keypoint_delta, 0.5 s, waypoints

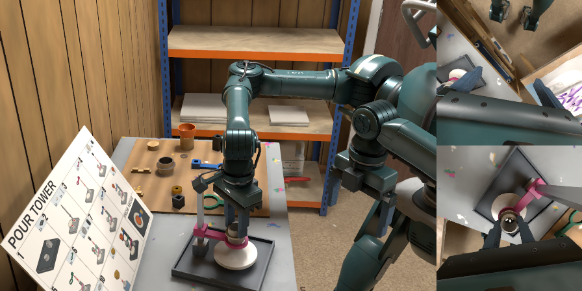R 47 645 795, 1 100 0, -59 1 81, 34. L 279 556 726, 0 100 0, 60 0 -80, 110. Base. Camera 754, 1 49 87, 100 -1 0

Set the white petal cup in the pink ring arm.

R500512498478501528518500474 L500500500 B500500500
